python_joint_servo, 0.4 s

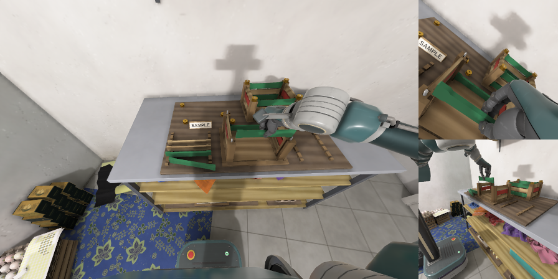R joints 99 75 -90 137 61 -76 65, 450 -226 995, 7 0 -100, 100 0 7, 3, tips 15 37 124, 23 55 125, 7 55 125, -10 42 56, -22 41 51. Torso joints 640. Base. Camera 128 -30 1358, 63 0 -77, -2 -100 -2
arm.servo_j([1.730, 1.315, -1.568, 2.392, 1.062, -1.333, 1.129])
arm.gripper.move(0.003)
arm.move_thumb(0.015, 0.037, 0.124)
arm.move_index(0.023, 0.055, 0.125)
arm.move_middle(0.007, 0.055, 0.125)
arm.move_ring(-0.010, 0.042, 0.056)
arm.move_little(-0.022, 0.041, 0.051)
torso.move(0.640)
base.move(0.000, 0.000, 0.000)

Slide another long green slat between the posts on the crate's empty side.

arm.servo_j([1.711, 1.315, -1.577, 2.394, 1.037, -1.323, 1.138])
arm.gripper.move(0.000)
arm.move_thumb(0.017, 0.051, 0.119)
arm.move_index(0.022, 0.048, 0.122)
arm.move_middle(0.006, 0.049, 0.122)
arm.move_little(-0.021, 0.041, 0.052)
